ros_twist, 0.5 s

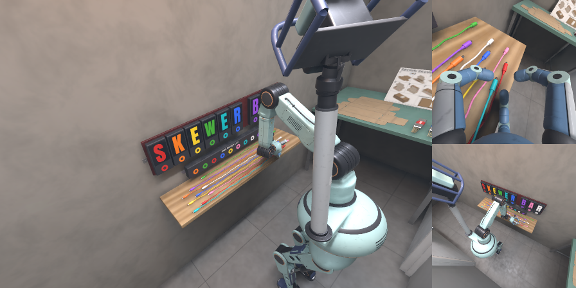R 404 -255 847, 22 -88 -42, -97 -17 -16, 38, tips 0 -28 133, 23 14 133, -23 14 133. Base. Camera -244 711 1661, 68 -47 -56, -62 -78 -10

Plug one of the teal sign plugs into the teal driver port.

twist: {linear: {x: -0.002, y: 0.008, z: 0.016}, angular: {x: 0.00, y: 0.00, z: 0.00}}
gripper: {position: 0.039}
thumb: {thumb_x: 0.000, thumb_y: 0.000, thumb_z: 0.000}
index: {index_x: 0.000, index_y: 0.000, index_z: 0.000}
middle: {middle_x: 0.000, middle_y: 0.000, middle_z: 0.000}
cmd_vel: {linear: {x: 0.000, y: 0.000}, angular: {z: 0.000}}
